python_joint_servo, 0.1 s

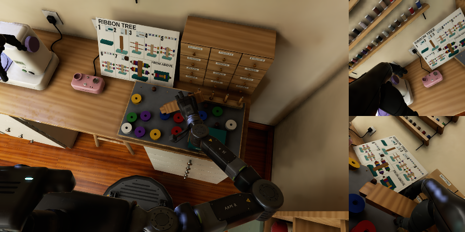R joints 53 64 -79 112 -12 -24 73, 525 -208 134, 57 13 -81, 67 50 55, 37, tips 15 20 124, 24 72 125, 6 72 125, -10 42 56, -22 42 51. L joints 96 62 -45 109 81 -109 40, 413 323 468, 0 0 -100, -100 0 0, 96, tips 15 12 123, 24 -105 124, 6 -106 125, -10 -40 66, -22 -39 60. Torso joints 319. Base. Camera 72 -250 1059, 38 7 -92, 17 -99 0
right.servo_j([0.933, 1.110, -1.372, 1.953, -0.215, -0.421, 1.277])
right.gripper.move(0.037)
right.move_thumb(0.015, 0.020, 0.124)
right.move_index(0.024, 0.072, 0.125)
right.move_middle(0.006, 0.072, 0.125)
right.move_ring(-0.010, 0.042, 0.056)
right.move_little(-0.022, 0.042, 0.051)
left.servo_j([1.678, 1.087, -0.792, 1.908, 1.418, -1.904, 0.697])
left.gripper.move(0.096)
left.move_thumb(0.015, 0.012, 0.123)
left.move_index(0.024, -0.105, 0.124)
left.move_middle(0.006, -0.106, 0.125)
left.move_ring(-0.010, -0.040, 0.066)
left.move_little(-0.022, -0.039, 0.060)
torso.move(0.319)
base.move(0.000, 0.000, 0.000)

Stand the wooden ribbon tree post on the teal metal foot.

right.servo_j([0.792, 1.185, -1.255, 2.008, -0.480, -0.381, 1.326])
right.gripper.move(0.023)
right.move_thumb(0.020, 0.064, 0.106)
right.move_index(0.021, 0.050, 0.118)
right.move_middle(0.005, 0.050, 0.116)
right.move_ring(-0.011, 0.042, 0.056)
right.move_little(-0.021, 0.042, 0.051)
left.move_index(0.024, -0.106, 0.124)
left.move_middle(0.005, -0.106, 0.125)
left.move_little(-0.021, -0.039, 0.060)
